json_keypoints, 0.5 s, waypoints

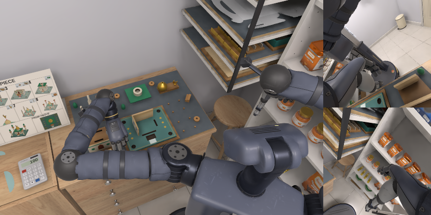R 330 0 444, 0 0 -100, 87 -50 0, 96, tips 15 -12 123, 21 106 124, 4 106 125, -13 107 122, -28 104 102. L 126 500 140, -7 -5 -100, 70 71 -8, 16, tips 15 -31 125, 24 -63 125, 6 -62 125, -10 -40 66, -21 -39 59. Base. Camera -282 148 1077, 57 21 -79, 38 -93 2
{"right": {"points": [329.9, 0.1, 564.0, 280.0, 28.9, 443.8, 380.6, -28.9, 444.2], "thumb": [14.9, -12.0, 123.1], "index": [21.1, 105.7, 124.2], "middle": [4.0, 106.3, 125.3], "ring": [-12.5, 106.7, 121.6], "little": [-28.2, 104.4, 102.2]}, "left": {"points": [133.5, 506.7, 259.1, 138.2, 513.3, 138.0, 113.0, 487.4, 141.1], "thumb": [14.7, -31.1, 124.7], "index": [24.0, -62.6, 125.5], "middle": [6.0, -62.1, 124.9], "ring": [-9.7, -40.0, 65.7], "little": [-21.0, -38.8, 59.3]}, "base": [0.0, 0.0, 0.000]}

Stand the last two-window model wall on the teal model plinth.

{"right": {"points": [330.0, 0.3, 563.9, 280.1, 29.0, 443.6, 380.7, -28.7, 444.1]}, "left": {"points": [110.4, 572.2, 233.0, 115.2, 577.6, 111.9, 89.8, 552.1, 115.1], "thumb": [14.7, -31.2, 124.7], "index": [24.1, -63.3, 125.5], "ring": [-9.7, -40.0, 65.6], "little": [-21.0, -38.8, 58.5]}}
